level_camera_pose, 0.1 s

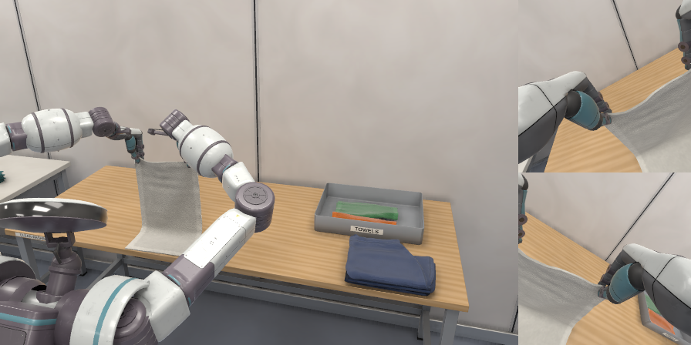R -282 653 1643, 2 98 18, 26 -18 95, 0, tips 22 46 154, 29 64 155, 6 63 154. L -502 656 1702, 11 98 17, -26 19 -94, 0, tips 22 -47 154, 31 -64 155, 6 -61 154. Base. Camera 1799, -1 40 92, 100 2 0
R429663661502598518526482595000t500500500i500500500m500500500 L375664675511598517474519406000t500500500i500500500m500500500 B500500500

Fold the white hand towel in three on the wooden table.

R430666662501598517525483595001t502522492i499485494m501494498 L375666676511598516475518405000t501479493i498516494m501505498
